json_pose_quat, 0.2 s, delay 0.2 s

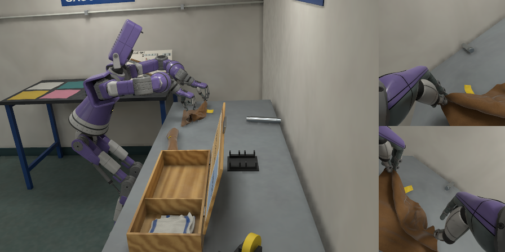R 544 -55 951, 11 1 -99, 99 1 11, 15, tips 16 26 124, 15 69 125, 7 44 70, -10 40 65. L 621 164 943, 25 0 -97, -97 0 -25, 0, tips 15 -42 126, 22 -53 126, 4 -49 126, -12 -47 122. Base. Camera 795 -2041 1628, -12 92 -37, 99 11 -6
{"right": {"position": [0.544, -0.055, 0.951], "rotation": [0.037, 0.703, 0.709, 0.040], "gripper": 0.015, "thumb": [0.016, 0.026, 0.124], "index": [0.015, 0.069, 0.125], "middle": [0.007, 0.044, 0.070], "ring": [-0.010, 0.040, 0.065]}, "left": {"position": [0.621, 0.164, 0.943], "rotation": [0.092, -0.701, 0.701, -0.089], "gripper": 0.000, "thumb": [0.015, -0.042, 0.126], "index": [0.022, -0.053, 0.126], "middle": [0.004, -0.049, 0.126], "ring": [-0.012, -0.047, 0.122]}, "base": [0.000, 0.000, 0.000]}

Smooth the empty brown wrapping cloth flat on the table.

{"right": {"position": [0.546, -0.055, 0.952], "rotation": [0.045, 0.703, 0.708, 0.048], "gripper": 0.018, "thumb": [0.016, 0.024, 0.124], "index": [0.015, 0.070, 0.125], "middle": [0.007, 0.044, 0.073], "ring": [-0.010, 0.040, 0.066]}, "left": {"thumb": [0.019, -0.077, 0.109], "index": [0.018, -0.029, 0.115], "middle": [0.005, -0.038, 0.120]}}
